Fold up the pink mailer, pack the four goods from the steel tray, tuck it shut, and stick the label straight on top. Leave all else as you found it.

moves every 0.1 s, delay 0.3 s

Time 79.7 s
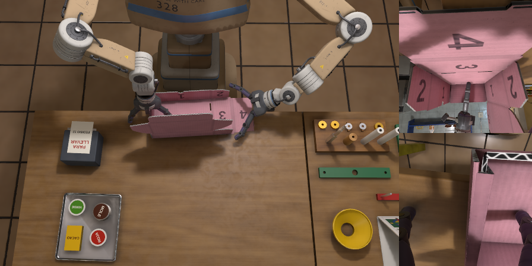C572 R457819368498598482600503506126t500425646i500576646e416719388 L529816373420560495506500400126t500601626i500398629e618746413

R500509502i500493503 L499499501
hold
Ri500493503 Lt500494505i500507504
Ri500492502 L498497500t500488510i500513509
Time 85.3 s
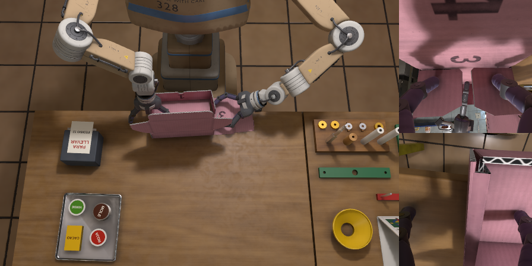C572 R458819368499598482600503506126t500425646i500574647e416719389 L519816373421560493509500400069t500543646i500457647e614748410

L479500498499494502500t500493499i500510499
L478500497499494502500i500507499
L480500498500494502500t500501500i500500499e489507493
Ri500490504 L485500499500495502500t500504501i500494501
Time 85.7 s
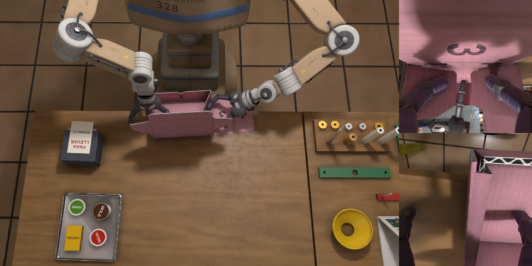C572 R458819368499598482600503506126t500425646i500574647e416719389 L511816371421559486517500401042t500531645i500473645e610751407

L492499500t500506501i500491502
L497499500499499500500t500506501i500491502
Li500493501
Lt500504500i500494500
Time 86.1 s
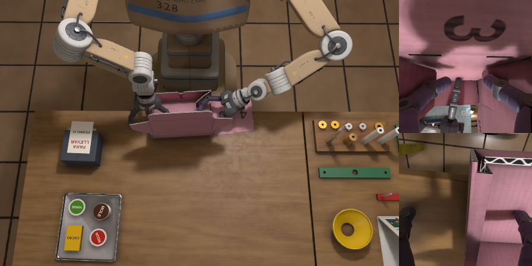C572 R458819368499598482600503506126t500425646i500575646e416719389 L505817370420558482523501403043t500532645i500472645e607753405

Lt500504500
Ri500489504 Li500496500
hold
Li500497500
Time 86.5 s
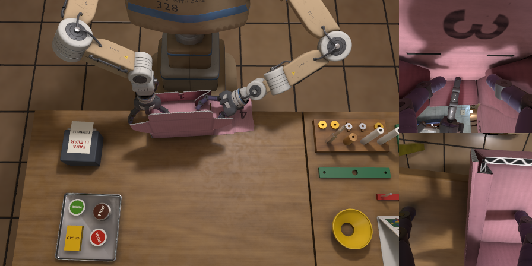C572 R458819368499598482600503506126t500425646i500575647e416719389 L504817370420557481523500403056t500537646i500465646e607754405

hold
L505498501500501500500t500503500i500497500
L513497502500503499500t500504500i500495500
L521495504500505499500t500505500i500494500
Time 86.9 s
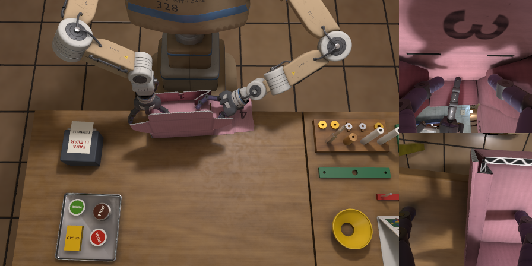C572 R458819368499598482600503506126t500425646i500575647e416719389 L504817370420557481523500403058t500538646i500463646e607754405

Ri500488504 L525493504501507498500
L528489504501509498500t500503500i500496500
L531485503500510498500t500503501
L531485505502505500500t500501500
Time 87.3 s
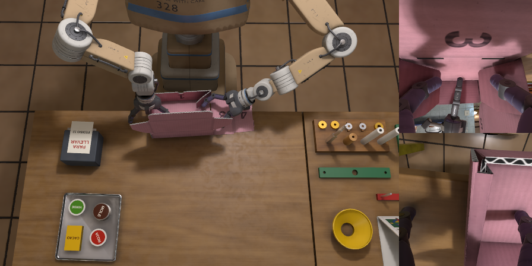C572 R458819368499598482600503506126t500425646i500574647e416719389 L513815371420559486517500401067t500542646i500459646e612750408

L529486508505497502500
L526488513510487506500t500499500
L525490516515479510500
L524492519520475514500
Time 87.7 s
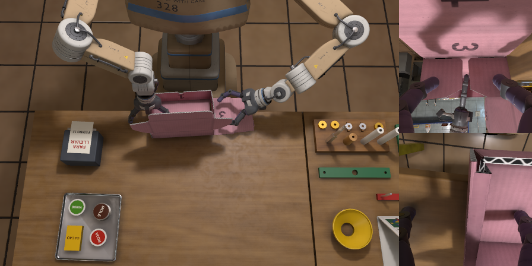C572 R458819368499598482600502506126t500425646i500574647e416719389 L526809374420559493511503401071t500544646i500457646e620744415

L522493522524471518500
L517494523525470521500
L513495524526472523500
L508498524525474524500
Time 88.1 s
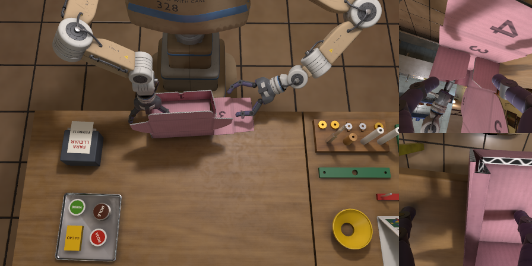C572 R458819368499598482600502506126t500425646i500574647e416719389 L536806381415547477542536416070t500544646i500457646e630744434

L502502525524477524500
L498509528523479526500
L496516532524479529500e492531499
L495524531522480528500
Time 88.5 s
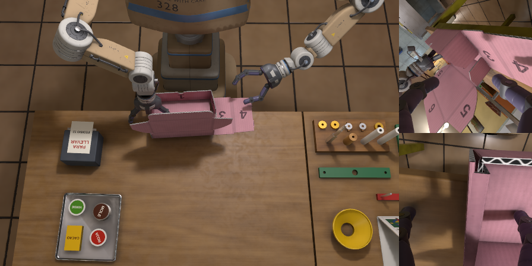C572 R458819368499598482600503506126t500425646i500574647e416719389 L540805391414530458548576457070t500544646i500457646e633745446

Ri500489504 L494528527518484525500
L494534518511490518500
L494540508505495509500
L493545499
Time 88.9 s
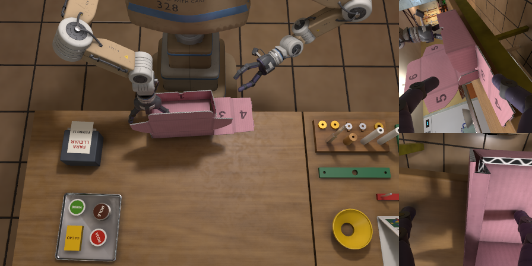C572 R458819368499598482600502506126t500425646i500574647e416719389 L539814403420513441519598496070t500544646i500457646e628761446

L493548495
L493542488500499499500
L494529479
L497515482
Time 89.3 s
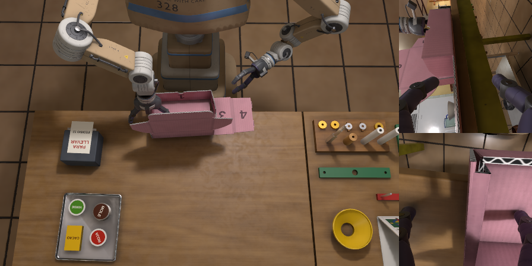C572 R458819368499598482600503506126t500425646i500574647e416719389 L536833404421508439510600500070t500544646i500457646e617779447

L499505492
hold
hold
L497498493501500501500
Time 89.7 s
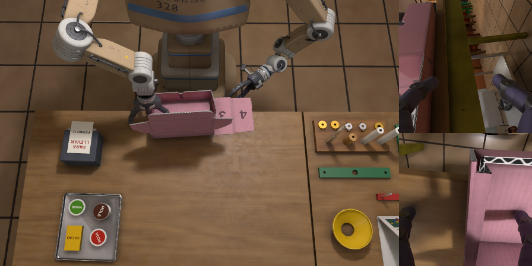C572 R458819367499598482600502506126t500425646i500574647e416719389 L535842398422508438510599500070t500544646i500457646e611785446

L494498485e495501489
Ri500489503 L493498480502500502500
L493497480503500502500
L496493487504500502500
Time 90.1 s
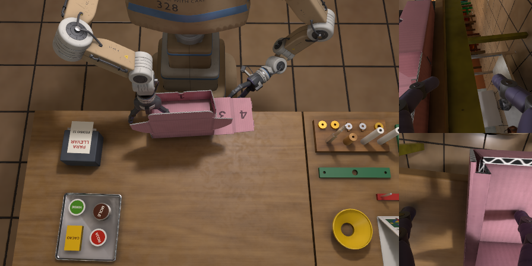C572 R458819368499598482600503506126t500425646i500574647e416719388 L534842395422508438509600501070t500544646i500457646e611785445

R498509502 L499487495506499502500
L501480501510499501500
Ri500488505 L501474502513500501500
L499473501516502502500
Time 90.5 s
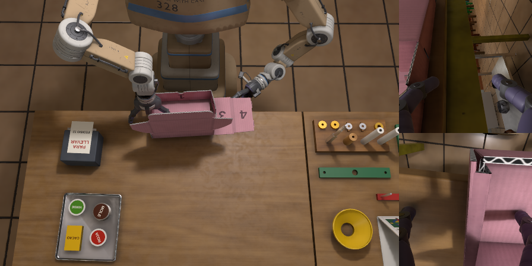C572 R458819367499598482600503506126t500425646i500574646e416719388 L532840388422509438506600506070t500544646i500457646e610784440

L495473498519502503500
R498510502 L492475495520502503500
L490476492520503504500i500497501
L489479489519503504500e507477486
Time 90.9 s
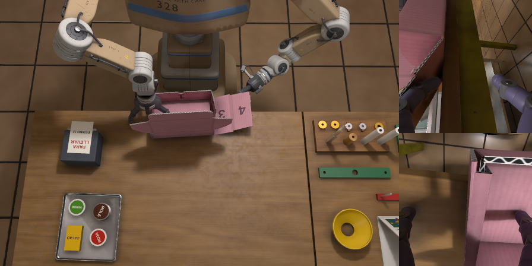C572 R458819367499598482600503506126t500425646i500574646e416719388 L532829388421522442503595531068t500544646i500459646e621770438

L489480488520502504500e503480484
L488481487521500505500i500496500
L488483488522499506500
Ri500487505 L488485489520498507500i500495500
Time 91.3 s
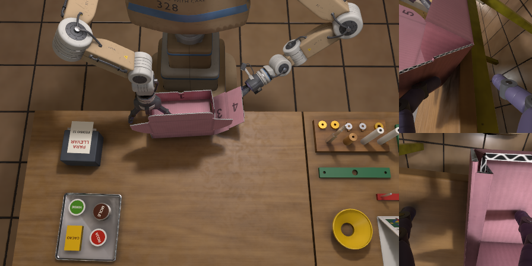C572 R458819367499598482600502506126t500425646i500575646e416719388 L527820384418532453499581558068t500544646i500459647e624760432

L488485489518498506500
L489486491509501502500i500496500
L489485493499504498500
L489484495488508493500
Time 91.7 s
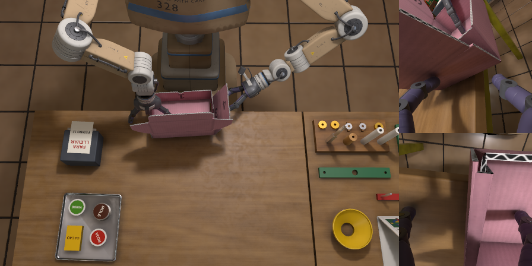C572 R458819367499598482600502506126t500425646i500574647e416719389 L523814379416537461490560579070t500544646i500457647e624756427

L490484496481511489500
L490487497485512486500
L488490498492512483500i500499500
L487493499500510480500e483474466
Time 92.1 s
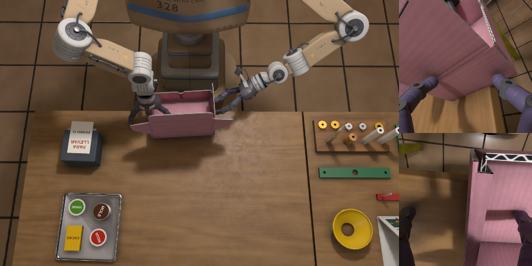C572 R458819367499598482600502506126t500425646i500574647e416719389 L519808377416540465504570571072t500544646i500455647e623753423

L488495498506508477500i500501500e475467458
L490498498509507476500e468468457
L491500498509505477500i500502500e463471460
Ri500487504 L493501499507504480500i500502500e461474466
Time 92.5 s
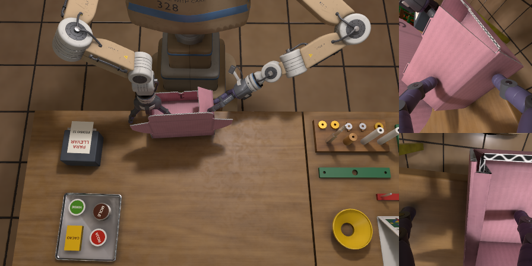C572 R458819367499598482600502506126t500425646i500574647e416719389 L515805376423557474529569566073t500544646i500454646e619747416

L494501499506503484500i500503501e465478474
L497501500504501491500
L499501501502500496500
hold
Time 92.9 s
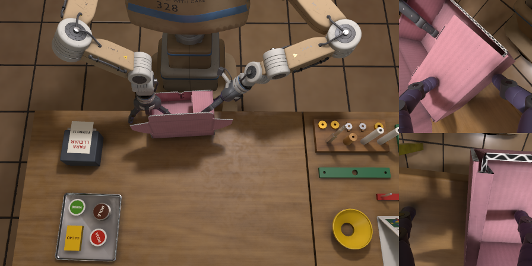C572 R458819367499598482600502506126t500425646i500575646e416719389 L512805375443581487553548570072t500544646i500456646e603733397

Ri500486505 Li500503500
Li500504500
L499501500500502497500t500495500i500505500
L498502499500506490500
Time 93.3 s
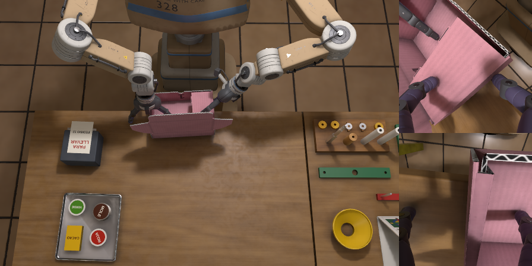C572 R458819367499598482600502506126t500425646i500575646e416719388 L512806375446583488555545570072t500544646i500455647e601732396

Ri500485505 L497503498500509484500t500495500
L496505497500511481500t500495500i500505500
L496506497498513481500t500495500i500505500
L497508498493516483500t500495500i500501500
